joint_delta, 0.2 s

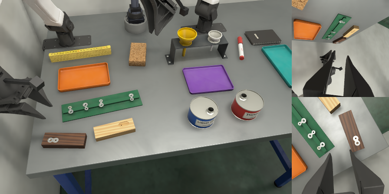R joints -17 31 77 71 69 94, 486 -319 98, 12 34 -93, 94 -35 -1, 40. L joints 53 -14 114 29 94 -19, 301 21 189, 52 -57 -64, 85 44 29, 27. Camera 899 -115 619, -62 11 -78, 17 99 1

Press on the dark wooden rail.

done
